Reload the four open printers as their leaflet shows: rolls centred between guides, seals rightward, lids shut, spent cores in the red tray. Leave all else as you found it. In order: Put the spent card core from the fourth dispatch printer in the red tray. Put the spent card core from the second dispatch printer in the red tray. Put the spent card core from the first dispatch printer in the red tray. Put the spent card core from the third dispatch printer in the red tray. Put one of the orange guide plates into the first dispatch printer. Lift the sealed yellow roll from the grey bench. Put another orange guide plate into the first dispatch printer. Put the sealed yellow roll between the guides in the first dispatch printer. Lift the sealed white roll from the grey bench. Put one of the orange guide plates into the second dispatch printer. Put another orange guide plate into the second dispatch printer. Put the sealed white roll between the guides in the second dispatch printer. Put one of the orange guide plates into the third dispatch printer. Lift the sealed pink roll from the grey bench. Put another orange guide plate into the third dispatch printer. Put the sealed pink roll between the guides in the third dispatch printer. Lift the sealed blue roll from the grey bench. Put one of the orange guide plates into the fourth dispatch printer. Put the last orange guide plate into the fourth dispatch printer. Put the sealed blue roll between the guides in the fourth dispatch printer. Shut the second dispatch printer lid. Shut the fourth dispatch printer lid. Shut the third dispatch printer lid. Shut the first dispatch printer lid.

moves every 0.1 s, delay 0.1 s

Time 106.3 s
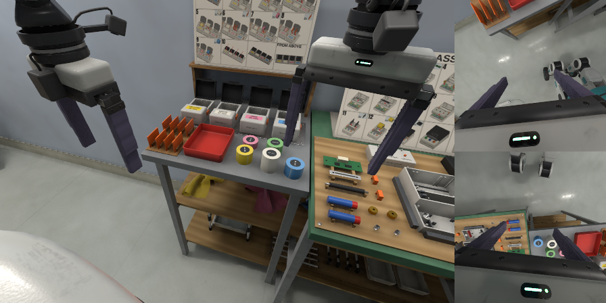C540 R543561322500600500415500553128e580505258 L444566329500600500585500448128e381509290 E531540

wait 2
L501501501500501499500
L501502503499501497500
L502504505498502495500
L504506506498504493500
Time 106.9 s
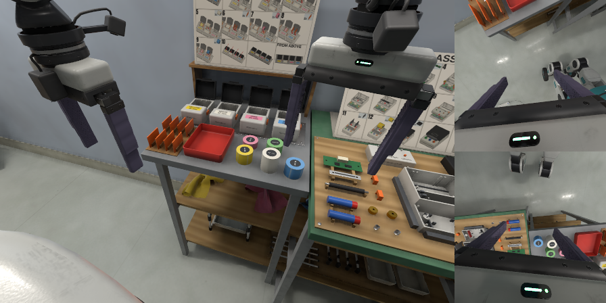C540 R543561322500600500415500553128e580505258 L444567330503600499585497447128e380510290 E531540

L506508507498506492500e494523506
L508509509498507490500e496527509
L511511511497508489500e498530512
L516512511497511489500e501531516
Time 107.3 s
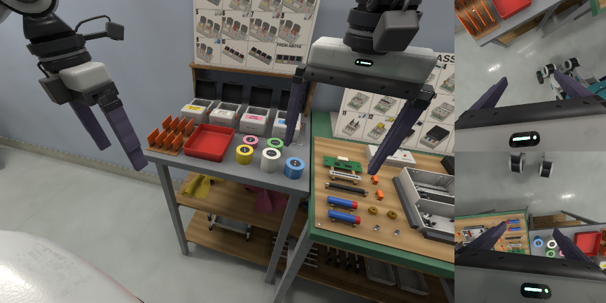C540 R543561322500600500415500552128e580505258 L448570333517598494578483440128e378520292 E531540

L521514511498513489500e505532520
L526515512499515488500e509532523
L531514512499518488500e514533525
Re500500500 L535514510500520489500e520528529
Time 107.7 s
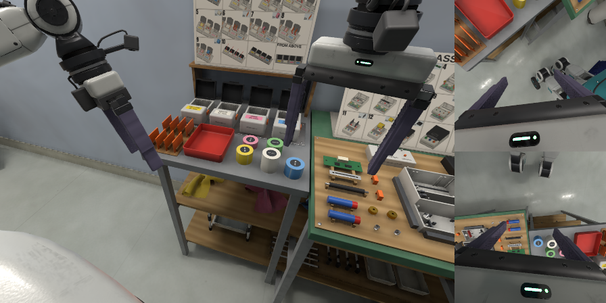C540 R543561322500600500415500553128e580505258 L457576338532594486559469426128e380534301 E531540

L540513509502521491500e524521531
L544509508504523493500e530515533
L545508507504525495500e534510533
L545506506506525496500e538502532
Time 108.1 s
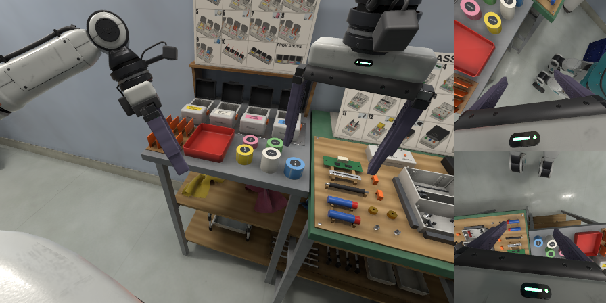C540 R543561322500600500415500552128e580505258 L475581342537590476526465410128e391544314 E531540

L543504505508525498500e539494529
L540501505509525500500e540488526
L537499505510524502500e539482522
Re500498500 L532497507512522503500e538477517
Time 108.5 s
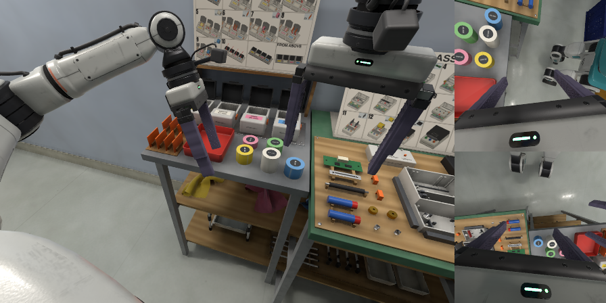C540 R543561322500600500415500552128e580505258 L494583344528592473489475404128e409542328 E531540

L527495508512520504500e536473513
L522494509512518506500e533474509
L518492510512517506500e529472505
L514491511511514506500e526472502
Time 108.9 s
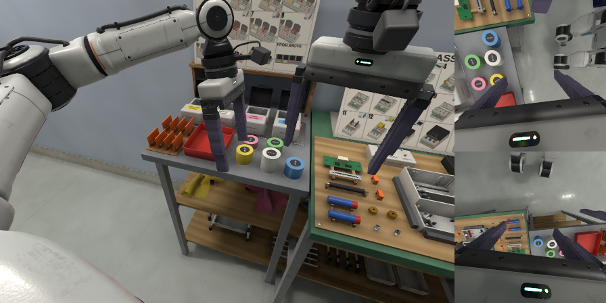C540 R543561322500600500415500552128e580505258 L505580348513598483461489408128e425532334 E531540

L510491512510512506500e522476500
L507491511509509506500e519481499
L505492509508507505500e514484498
L503494506505505503500e509488498
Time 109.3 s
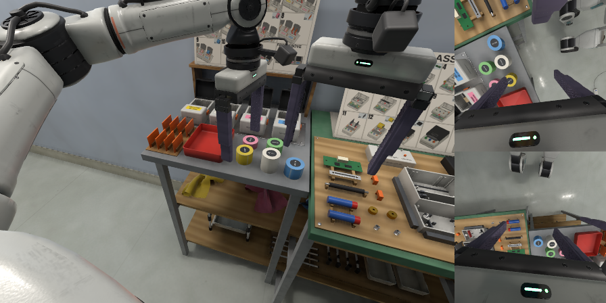C540 R543561322500600500415500552128e580504258 L509577352502600496447498415128e435521334 E531540

L502496504503503501500e503492498
hold
hold
hold
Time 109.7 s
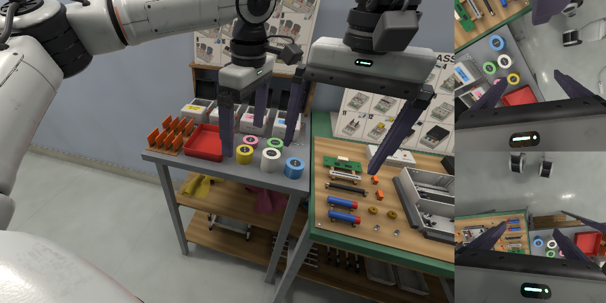C540 R543561322500600500415500552128e580504258 L510575354500600500443500418128e438517333 E531540

B500500505
B500500515
B500500527
L499500500 B500500539
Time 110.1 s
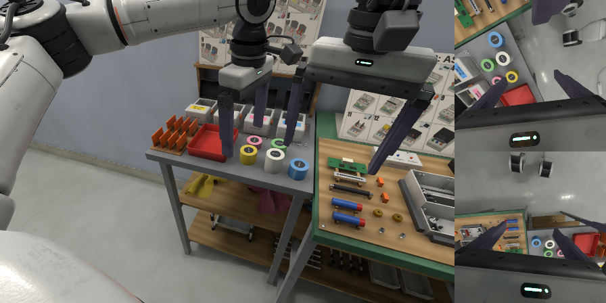C540 R543561322500600500415500553128e580504257 L510575354500600500443500418128e439517334 E531540

R499500500 L498500500 B500500550
B500500560
R498500501 B500500567
B500500572
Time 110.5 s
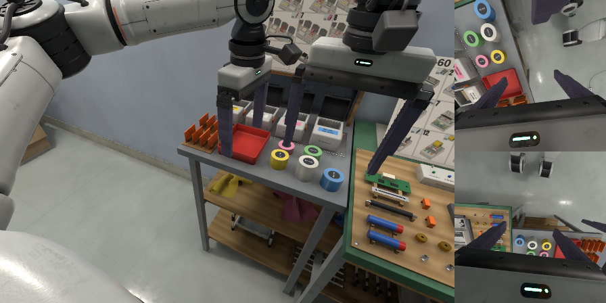C540 R543561322500600500415500553128e581504255 L509575354500600500443500418128e440517335 E531540

B500500575
L499500500500499501500 B500500576
B500500575
B500500573
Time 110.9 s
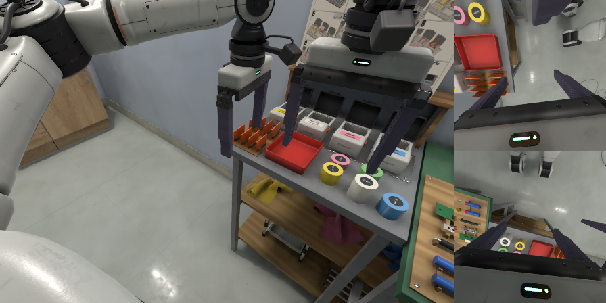C540 R543561322500600500415500552128e580505255 L509575354500600500444500417128e441517335 E531540

B500500568
L501500500 B500500560
B500500551
L501500500500501500500 B500500542
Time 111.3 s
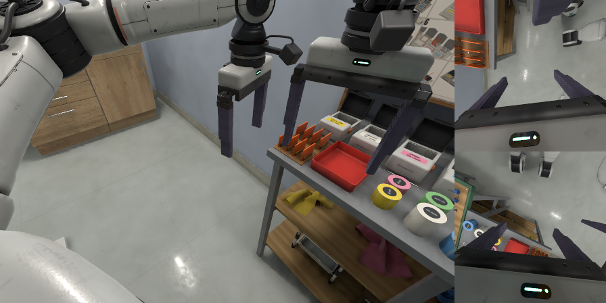C540 R543561322500600500415500552128e580505256 L509575354500600500444500417128e440517334 E532540

R501500499 B500500531
L501500500 B500500518
B501500506
R502500500 L502500499 B508500500
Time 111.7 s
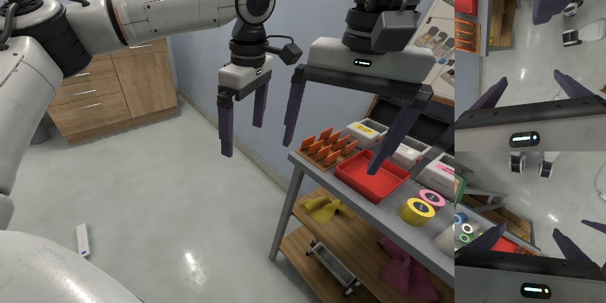C540 R543561322500600500415500552128e580504258 L510575354500600500443500418128e438517333 E532540

B520500499
B532500500
B543500501
B552500501
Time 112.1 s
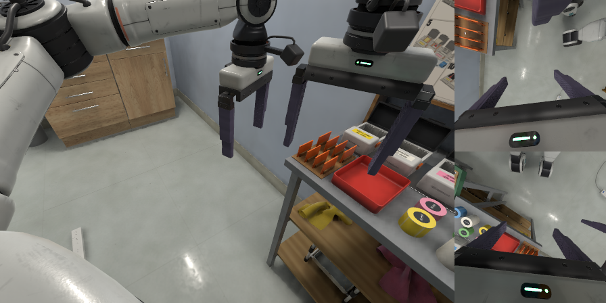C540 R543561322500600500415500553128e579504256 L510575354500600500443500418128e437517332 E531540

B558500501
B562500500
B564500500
B564500501
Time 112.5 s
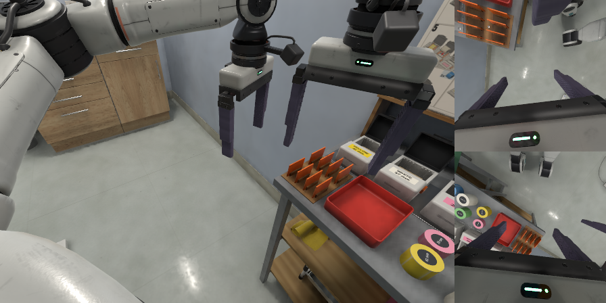C540 R543561322500600500415500553128e578505255 L510575354500600500443500418128e436517330 E531540

B561500501
B555500500
B547500500
B537500501
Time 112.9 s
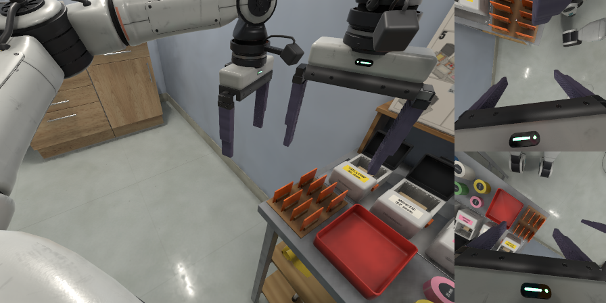C540 R543561322500600500415500552128e578504255 L510575354500600500443500418128e436517331 E531540

R499499499 B527500501
B515500500
B504500496
B499500486
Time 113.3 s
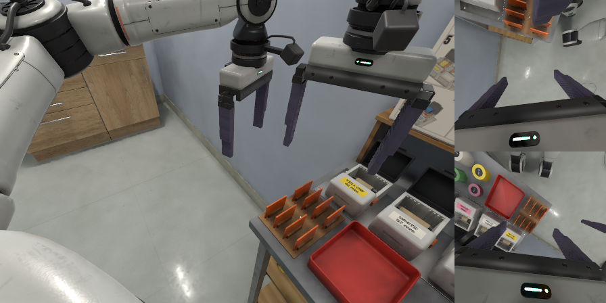C540 R543561322500600500415500552128e579504257 L510575354500600499443499418128e438517333 E531540

B499500470
R502500500 B501500454
L502500501 B501500442
L502500500 B501500435
